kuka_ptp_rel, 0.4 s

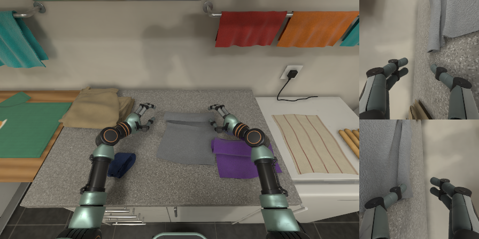R joints 4 7 98 57 -44 -40, 624 -151 216, 78 54 -31, 36 1 93, 48, tips 0 -35 146, 12 31 147, -12 31 147. L joints 5 4 96 56 -45 -42, 630 129 218, 78 -56 -29, -35 0 -94, 46, tips 0 32 146, 12 -31 147, -12 -31 147. Torso joints 781. Base. Head 0 50. Camera 131 0 778, 64 0 -77, 0 -100 0

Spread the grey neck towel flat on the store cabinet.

R: PTP_REL {A1 -0.24, A2 0.28, A3 9.75, A4 -11.36, A5 -15.24, A6 20.11}
R: GRIP(51.9)
R: SET_thumb({thumb_x 0.0, thumb_y 3.4, thumb_z 0.1})
L: PTP_REL {A1 0.02, A2 -1.27, A3 9.56, A4 -13.26, A5 -15.50, A6 19.68}
L: GRIP(51.4)
